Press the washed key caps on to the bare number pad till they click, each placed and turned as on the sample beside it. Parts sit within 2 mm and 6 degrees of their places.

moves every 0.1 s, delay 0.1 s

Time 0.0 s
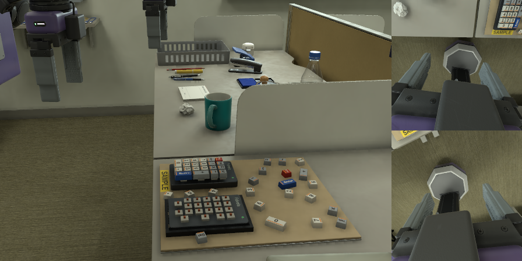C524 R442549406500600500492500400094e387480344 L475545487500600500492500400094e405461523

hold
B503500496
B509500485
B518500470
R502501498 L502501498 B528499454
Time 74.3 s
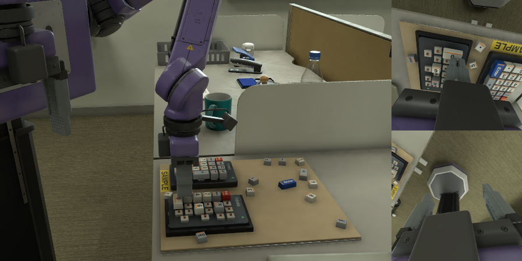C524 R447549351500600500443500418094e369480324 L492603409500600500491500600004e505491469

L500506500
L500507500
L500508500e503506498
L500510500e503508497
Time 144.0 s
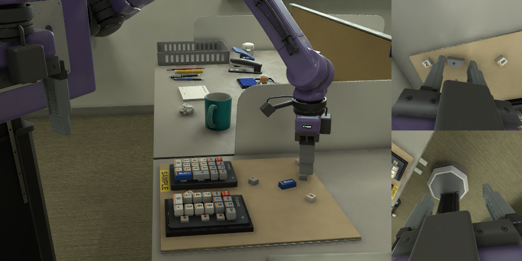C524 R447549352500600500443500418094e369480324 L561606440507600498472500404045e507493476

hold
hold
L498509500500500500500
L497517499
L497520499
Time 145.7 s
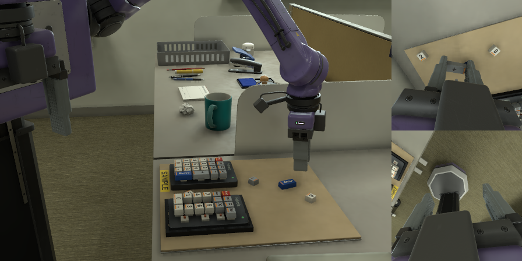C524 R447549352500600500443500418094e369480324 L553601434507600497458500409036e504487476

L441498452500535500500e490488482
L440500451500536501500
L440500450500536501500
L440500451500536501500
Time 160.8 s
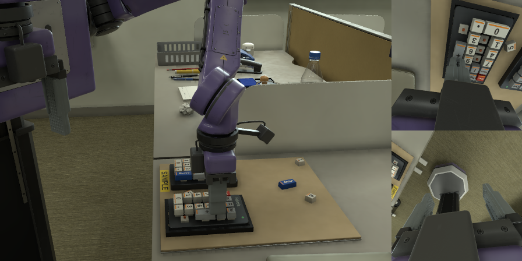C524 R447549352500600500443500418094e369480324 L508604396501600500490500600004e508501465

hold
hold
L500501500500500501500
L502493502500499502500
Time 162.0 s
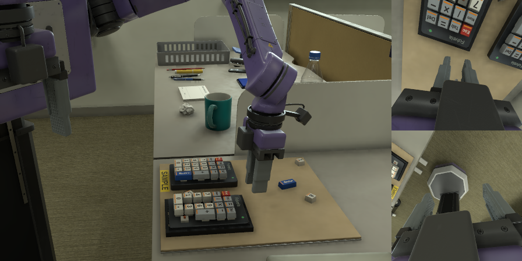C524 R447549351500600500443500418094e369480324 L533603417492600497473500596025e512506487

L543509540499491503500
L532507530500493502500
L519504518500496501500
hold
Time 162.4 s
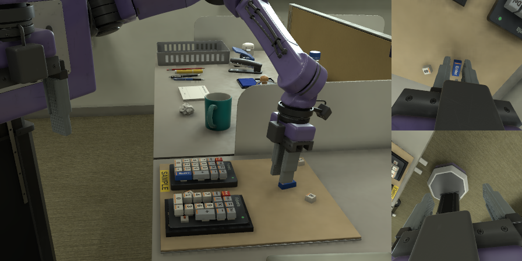C524 R447549352500600500443500418094e369480324 L545605429489599496464500593025e512509493

hold
hold
L502506500
L503512501
L503514501
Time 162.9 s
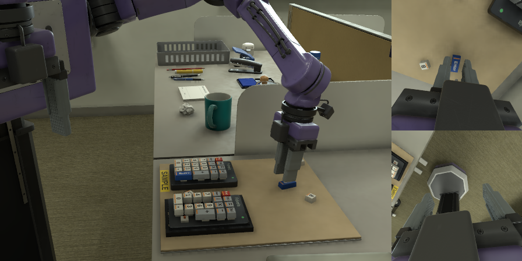C524 R447549351500600500443500418094e369480324 L546606429489599495463500593025e513510493

L502511501
hold
hold
hold
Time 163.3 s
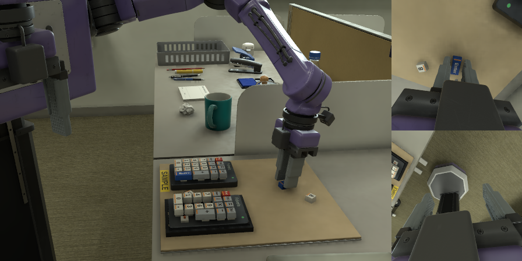C524 R447549351500600500443500418094e369480324 L547610430489599496464500593025e513512492

L500500499500499500497
L500500499500499500496
hold
L500500500500500500497
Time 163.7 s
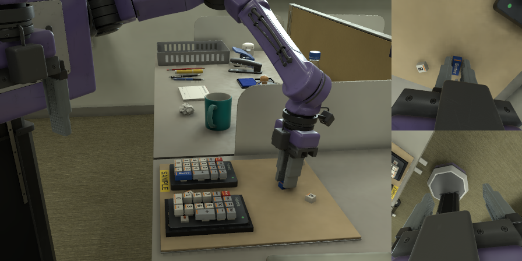C524 R447549351500600500443500418094e369480324 L547610429489599495463500593021e513512492

hold
L500500500500500500497
hold
hold
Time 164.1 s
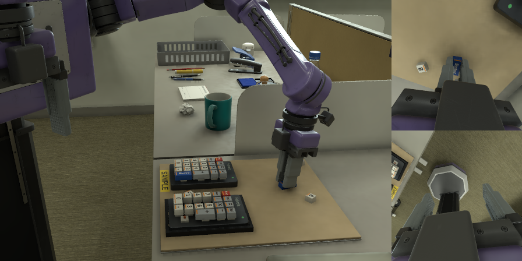C524 R447549351500600500443500418094e369480324 L547610429489599496463500593016e513512492

L500498500
L500488501
L499477500
L494471497500501500500e496488509
L488472493500502500500
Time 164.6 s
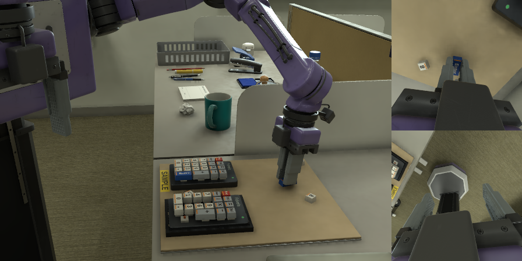C524 R447549351500600500443500418094e369480324 L547605429489599495463500593016e512509493

L478479486500504500500
L470486480500505500500
L460493473501506500500
L453497469501507500500
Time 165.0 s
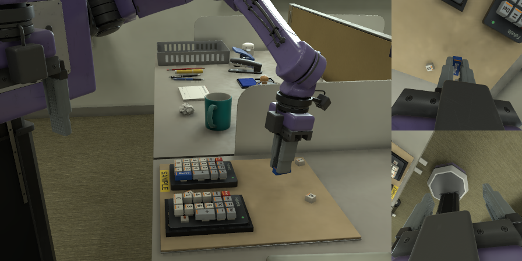C524 R447549352500600500443500418094e369480324 L539599425489599496467500594016e511505493

L446499465500508500500e500491478
L443500463500508500500e500492475
L441500462499508500500
L441500462500508501500
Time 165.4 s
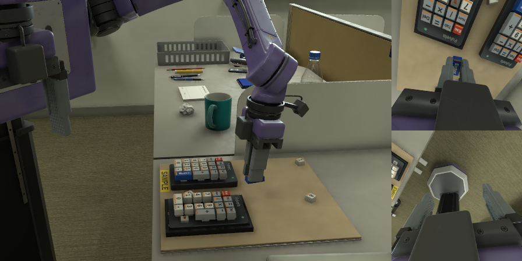C524 R447549351500600500443500418094e369480324 L521598413489599497475500597016e511502484

L442500463500508501500
L445500464500508501500
L451501468500508500500
L458501473499507500500e494499470
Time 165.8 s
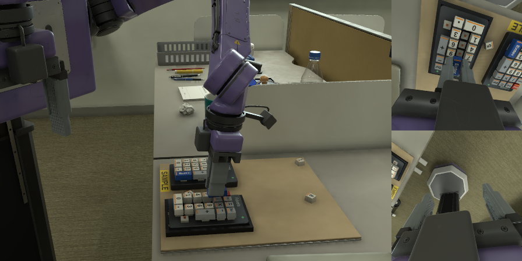C524 R447549351500600500443500418094e369480324 L502598401488599499484500599016e509498471

L469501480
L478501486499503501500
L488501492
hold
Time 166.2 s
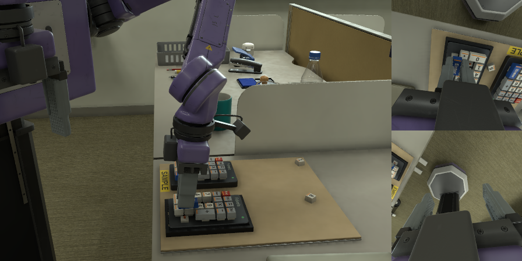C524 R447549351500600500443500418094e369480324 L492599395488599499490500599016e507499465

hold
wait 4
L501500500
hold
hold
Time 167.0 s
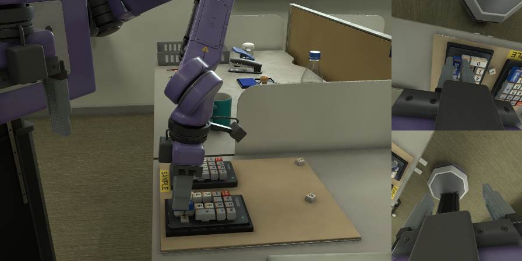C524 R447549351500600500443500418094e369480324 L491599394488599499490500600016e507499465

hold
L501503501
L501507501
L501510501
L500510500
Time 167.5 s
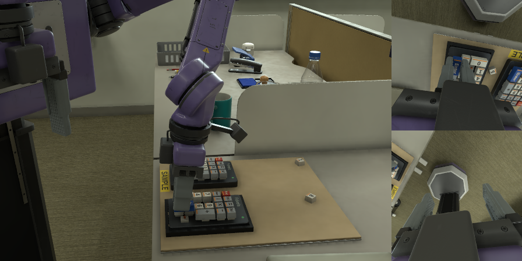C524 R447549351500600500443500418094e369480324 L491600394488599499490500600016e508500465

L500508500
L500506500
hold
L500501500500499500506
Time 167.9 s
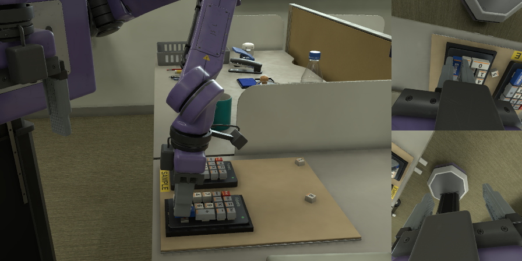C524 R447549351500600500443500418094e369480324 L492603394488599499490500600016e508501464

hold
hold
hold
L500500500500500498500
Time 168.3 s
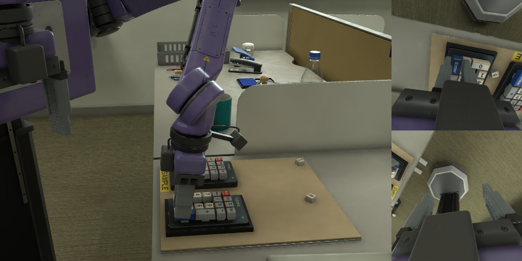C524 R447549351500600500443500418094e369480324 L492603394488599499489500599022e508501464

L500499500501500493500
L500498501502500488500
L501498500502500488500
hold
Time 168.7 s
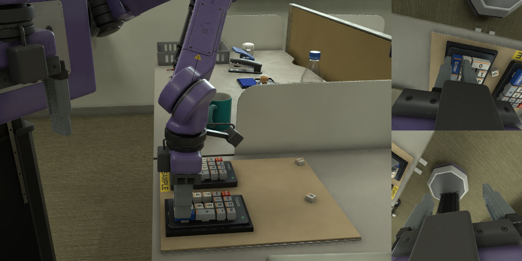C524 R447549351500600500443500418094e369480324 L492603394498600500489500599022e505497460

hold
hold
L500500501
hold
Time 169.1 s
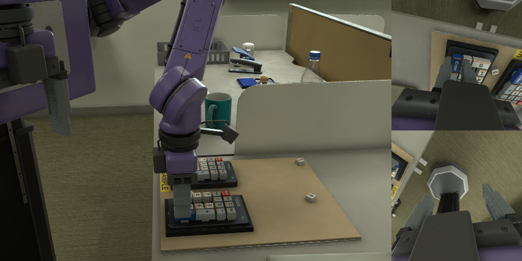C524 R447549352500600500443500418094e369480324 L492603394500600500489500599022e504496459

L499499500500500500485
L500500500
hold
hold
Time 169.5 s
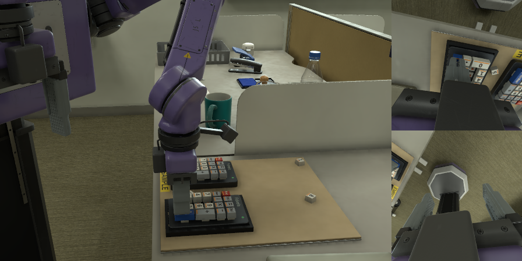C524 R447549351500600500443500418094e369480324 L492602394500600500489500599004e504496459

L500501500
L499504500
L499506500
L500507500
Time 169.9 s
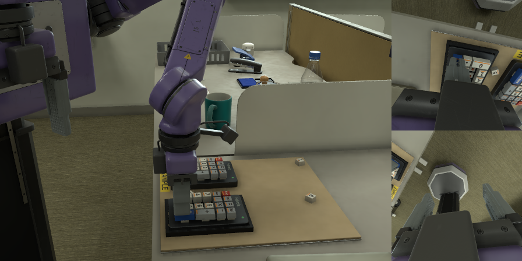C524 R447549351500600500443500418094e369480324 L492603394500600500489500599004e504496459

L500507500
L500509500
L500510500
hold
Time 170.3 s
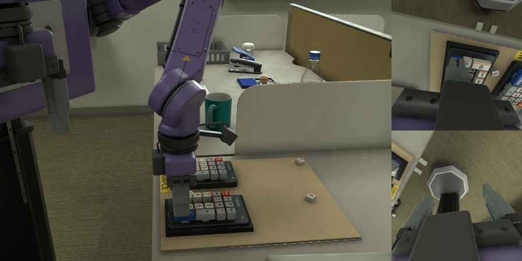C524 R447549352500600500443500418094e369480324 L492604394501600500489500599004e504496458

hold
L500501500500500501500e503503504
L502493502
L509490509500499502500
L520489519499498502521
L534493532499497503500
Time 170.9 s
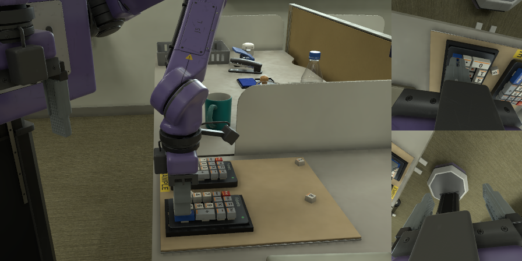C524 R447549351500600500443500418094e369480324 L493602395499600500489500599004e505496463

L546497543499496503500e513506553
L554499550500495503500e511509558
L557500553500494503500e508511559
L557501554500494502500e504512555
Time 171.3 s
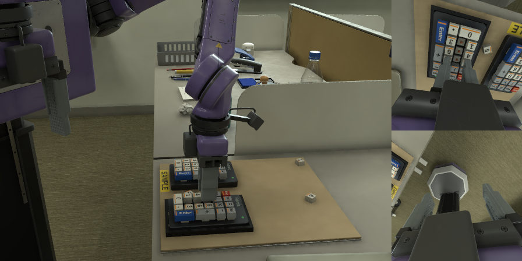C524 R447549351500600500443500418094e369480324 L508601409496600499484500599025e509498481

L558502554500494502500e501514551
L558505555500494502500e499517546
L559506554500494503500e498518540
L558508554500494503500e498519533
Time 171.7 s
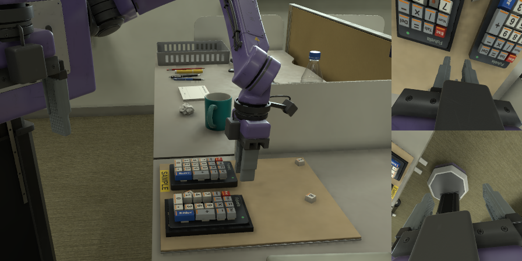C524 R447549351500600500443500418094e369480324 L528601427493600498477500597025e510503498

L558508554500494502500e498519527
L555508552500494502500
L551506548499495502500
L542505539500496501500
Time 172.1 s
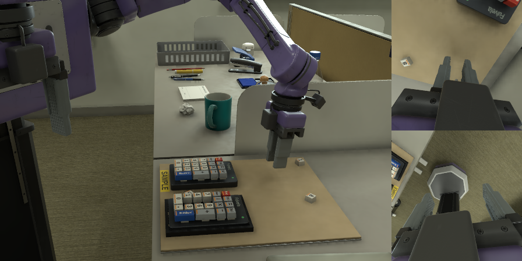C524 R447549352500600500443500418094e369480324 L547604444490599497471500596025e509509505

L532504530500497501500
L519502517500498500500
L509501508
hold
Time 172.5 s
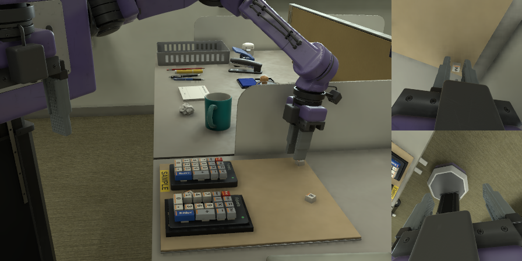C524 R447549352500600500443500418094e369480324 L558605454488599496467500595025e510512506

hold
hold
L500506500500501500500
L501512501500502500500
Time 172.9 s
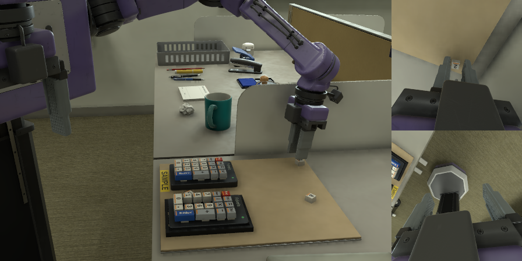C524 R447549351500600500443500418094e369480324 L558606454489599496467500595025e510512506

L501514501
L501511500
hold
L500502500500500500497
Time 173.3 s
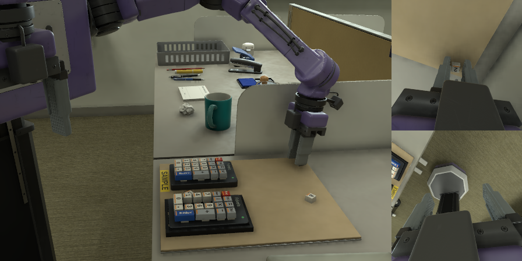C524 R447549351500600500443500418094e369480324 L558610454488599496469500595025e510513505

L499500500500500500496
L499500500500500500497
hold
L500500501500500500497
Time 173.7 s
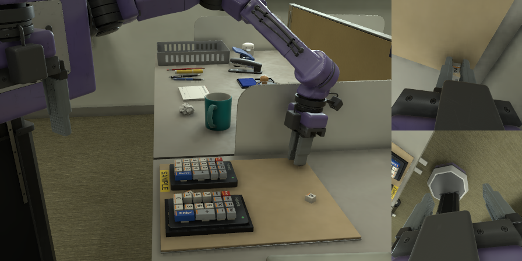C524 R447549351500600500443500418094e369480324 L558610454488599496469500595018e510513505

hold
L500500500500500500497
hold
L500498500
L500488500500500500496
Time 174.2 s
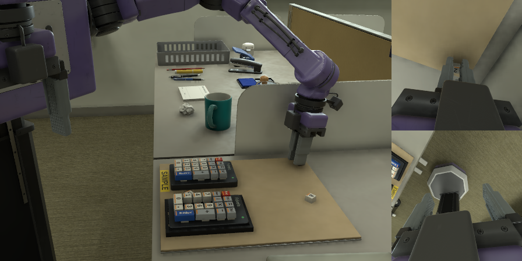C524 R447549351500600500443500418094e369480324 L558610454488599496469500595016e510513505

L499477500500500500509
L495471496
L489472491500501500500
L479479484501502500500e495490506
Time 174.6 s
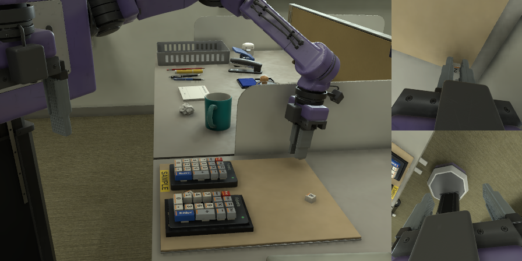C524 R447549352500600500443500418094e369480324 L557603454489599496469500595016e509510507

L470486476501503500500
L460493469500504500500
L453497463500505500500
L446499459500505501500
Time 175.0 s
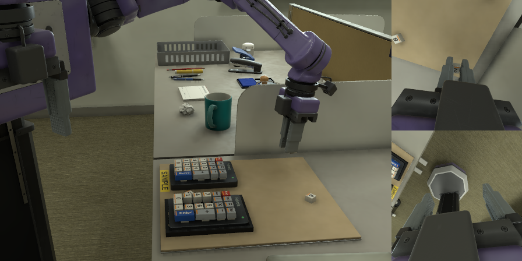C524 R447549352500600500443500418094e369480324 L547598446489599497472500596016e508506507

L442500455500506501500e504489481
L439500453500506501500e504488477
L437500451499506500500e505489469
L437500451499506500500e504487463
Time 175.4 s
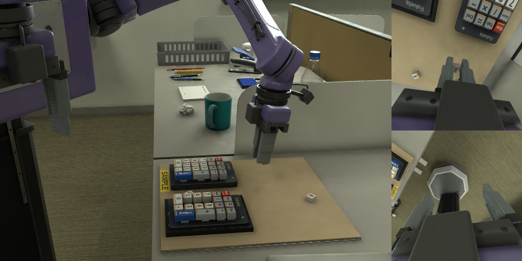C524 R447549351500600500443500418094e369480324 L528598431489599498479499598016e509502499

L438500452499506501500e503488458
L441500454500506501500e502489455
L444501457500505501500e500491455
L451501462500504500500e499493458
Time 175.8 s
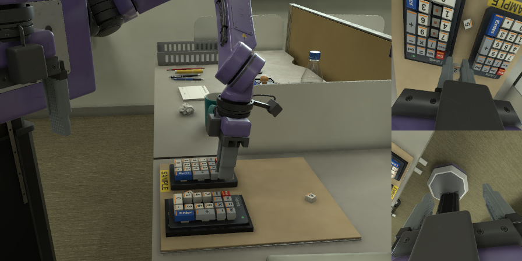C524 R447549351500600500443500418094e369480324 L507598416489599499485499599016e509498485

L458501468499504500500
L469501476
L478501483499502501500
L488501490
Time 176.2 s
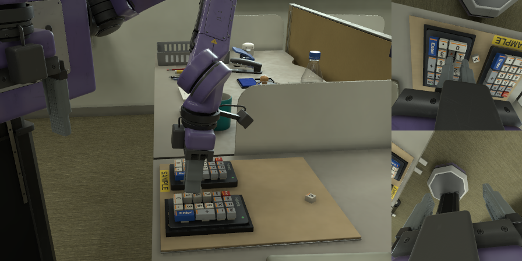C524 R447549351500600500443500418094e369480324 L494599406489599499490499599016e508496474

hold
hold
hold
L500504500
L500508499
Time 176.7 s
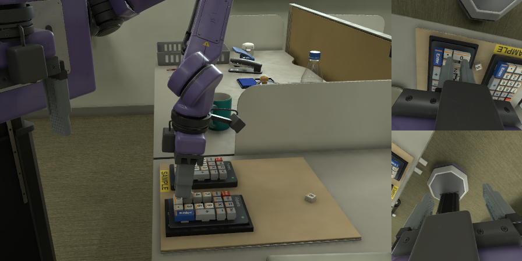C524 R447549351500600500443500418094e369480324 L492599404488599499490500599016e508497473

L500510499
L501510500
L501507500
L500506500
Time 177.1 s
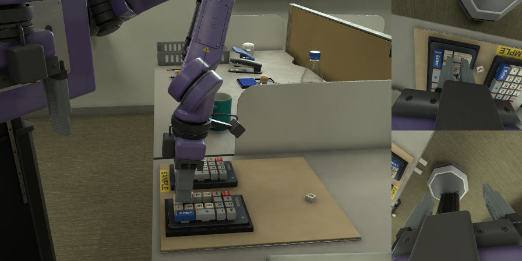C524 R447549351500600500443500418094e369480324 L492602404488599499490500599016e509498471

hold
L499502500500501500510
L500500500500501500506
L500500501500500499500
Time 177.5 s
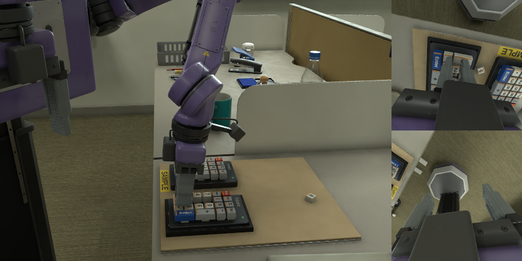C524 R447549351500600500443500418094e369480324 L492603404488599499490500600026e509499471

L503499501501500493500
L505498501501500488500
L505497500501500488500
hold
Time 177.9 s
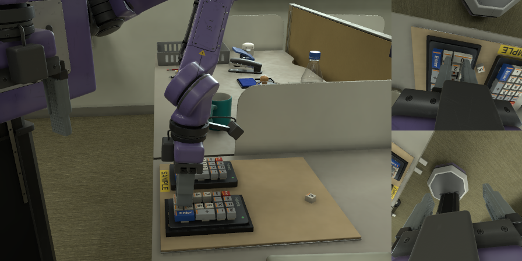C524 R447549352500600500443500418094e369480324 L493603404496600500491500600022e507495468

hold
hold
hold
L500500500500500500485
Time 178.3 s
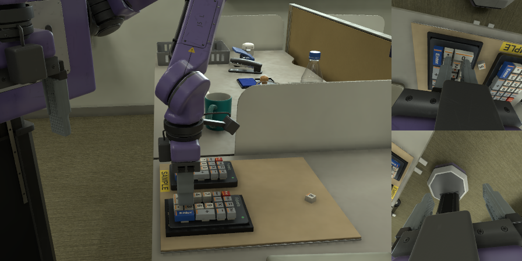C524 R447549351500600500443500418094e369480324 L493602404500600500490500600022e506494467

hold
hold
hold
L500502501
L500504501
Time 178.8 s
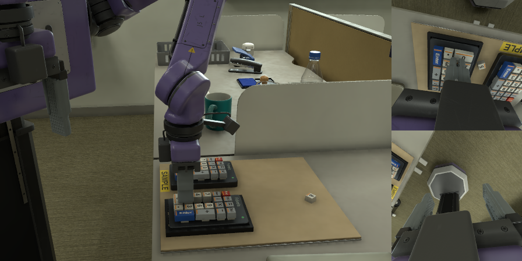C524 R447549351500600500443500418094e369480324 L493602404500600500490500600004e506494467

L499506500
L500506500
L500507500
L500509500
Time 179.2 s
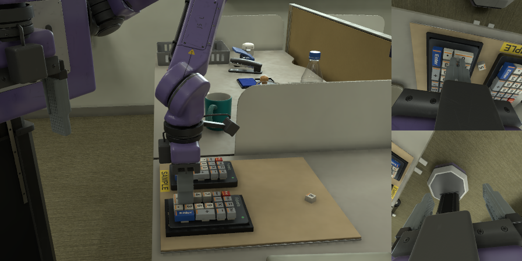C524 R447549352500600500443500418094e369480324 L493603404500600500490500600004e506494467

L500510500
L500510500
hold
hold
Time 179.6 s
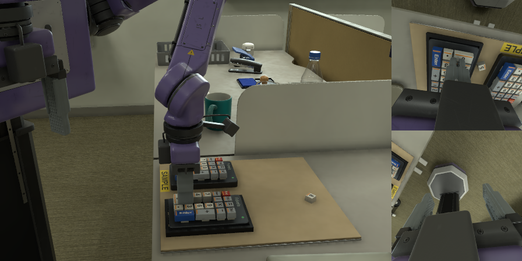C524 R447549352500600500443500418094e369480324 L493604404500600500490500600004e506494466

L500501500
L502493500500499501500e501499507
L513490502500496502500
L527489505500492503521
L546493510499486503500
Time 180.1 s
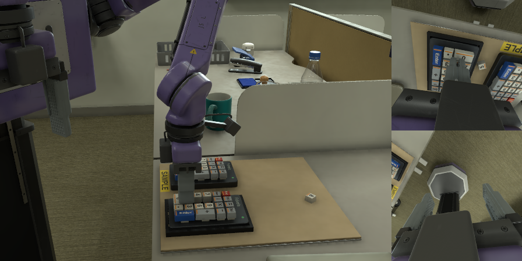C524 R447549351500600500443500418094e369480324 L495602404499600500488500599004e507495470

L561497513499482504500
L573500515499478504500
L578502515499477504500e509520521
L579505516499476503500e509523515
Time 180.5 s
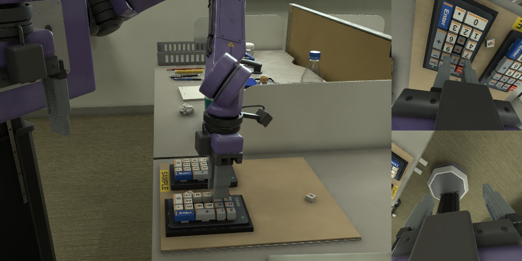C524 R447549351500600500443500418094e369480324 L515601408494600498468500595025e510499478

L578508516498476502500e509526509
L575510516498477502500
L570510514498479502500
L557509511498483502500
